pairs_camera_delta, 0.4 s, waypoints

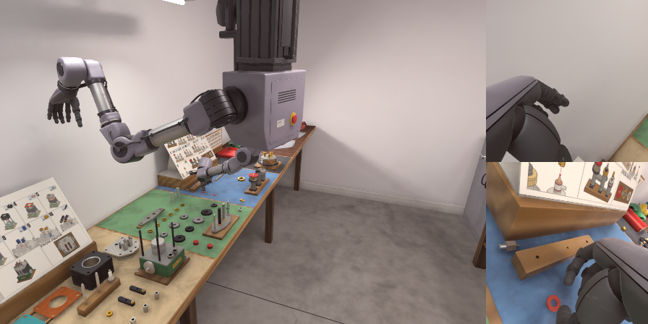R -239 164 1796, -1 94 35, -14 -35 93, 13, tips 16 27 108, 23 66 110, 5 43 74, -11 40 66, -27 37 60. L -646 -152 1122, 0 94 35, 80 21 -56, 96, tips 15 12 123, 26 -105 124, 5 -106 125, -16 -106 122, -40 -102 103. Base. Camera 1618, 0 -94 -35

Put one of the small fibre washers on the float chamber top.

R: position x=+0 y=+7 z=+3 rotation rx=+0.0 ry=+0.0 rz=-0.1 grip=+1 thumb thumb_x=+0 thumb_y=+0 thumb_z=+0 index index_x=+0 index_y=+1 index_z=+0 middle middle_x=+0 middle_y=+0 middle_z=+0 ring ring_x=+0 ring_y=+0 ring_z=+0 little little_x=+0 little_y=+0 little_z=+0 | L: position x=+0 y=+0 z=+0 | base forward=+0 left=+0 turn_left=+0.0
